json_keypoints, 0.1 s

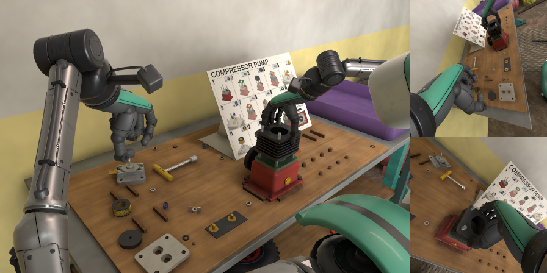R 525 -74 178, -1 2 -100, 98 19 0, 76, tips 15 3 125, 20 93 125, 4 93 125, -13 93 122, -27 90 108. L 418 348 284, 0 0 -100, -65 76 0, 18, tips 17 -24 106, 17 -70 107, 7 -43 74, -10 -41 66, -22 -39 60. Base. Camera -82 492 578, 78 -43 -46, -48 -87 1
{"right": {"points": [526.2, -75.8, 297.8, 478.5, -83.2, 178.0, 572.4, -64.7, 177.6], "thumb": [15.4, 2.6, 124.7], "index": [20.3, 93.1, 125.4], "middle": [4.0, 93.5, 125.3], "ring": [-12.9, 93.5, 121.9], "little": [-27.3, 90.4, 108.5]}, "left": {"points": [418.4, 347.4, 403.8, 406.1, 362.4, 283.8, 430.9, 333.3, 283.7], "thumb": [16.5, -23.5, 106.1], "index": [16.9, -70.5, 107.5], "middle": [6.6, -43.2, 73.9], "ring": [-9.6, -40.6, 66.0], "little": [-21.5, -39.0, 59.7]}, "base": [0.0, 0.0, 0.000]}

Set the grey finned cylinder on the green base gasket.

{"right": {"points": [524.4, -75.6, 297.1, 484.0, -81.4, 177.2, 563.6, -65.7, 177.0], "thumb": [16.8, 42.7, 118.7], "index": [19.9, 70.2, 124.5], "middle": [4.8, 80.6, 124.2], "ring": [-11.7, 87.6, 121.7], "little": [-27.1, 91.0, 108.7]}, "left": {"points": [416.7, 347.6, 404.4, 404.4, 362.9, 284.4, 429.5, 333.3, 284.4], "thumb": [16.5, -23.6, 106.1], "index": [16.9, -70.6, 107.3], "middle": [6.6, -43.2, 74.0], "ring": [-9.6, -40.7, 66.5], "little": [-21.2, -39.1, 59.1]}}
